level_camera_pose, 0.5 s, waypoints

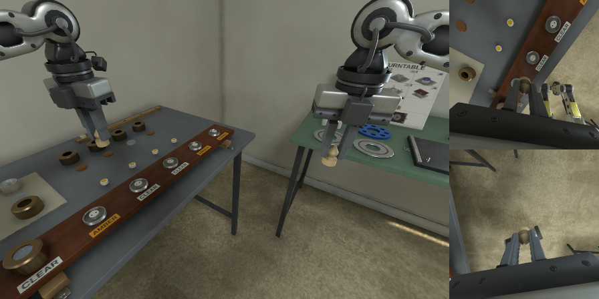R 212 212 310, 0 100 0, 96 0 -28, 19. L -283 212 377, 0 100 0, 96 0 -28, 19. Base. Head 6 34. Camera 1240, 0 56 83, 100 0 0
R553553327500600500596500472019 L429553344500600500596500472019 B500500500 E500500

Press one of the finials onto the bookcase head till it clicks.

R553553327499600500596501472000 L429553344500600500596500472000 B345496527 E499500
